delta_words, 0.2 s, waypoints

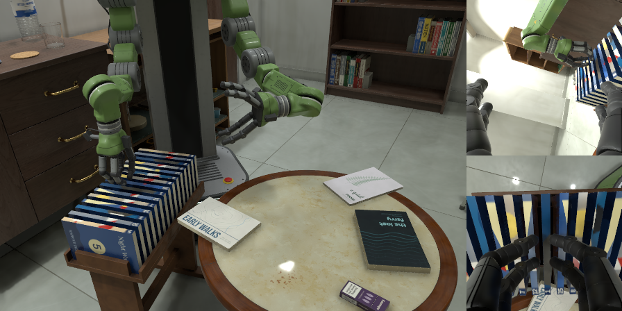R -341 574 921, 0 100 0, 31 0 95, 14, tips 18 -16 146, 18 15 146, -18 15 147, -18 -15 147. L -39 403 945, -95 -1 -32, -10 96 26, 126, tips 19 83 141, 18 -83 142, -18 -83 141, -18 83 141. Base. Camera 1150, -2 49 87, 100 4 0

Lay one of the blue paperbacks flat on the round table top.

R right 0 open 1t500501500i500500500m500500500r500500500 L left 18 down 22 away 37 tipnear 11 cw 11 tipright 7 close 1t500500500m500500500r500500500 B500500500
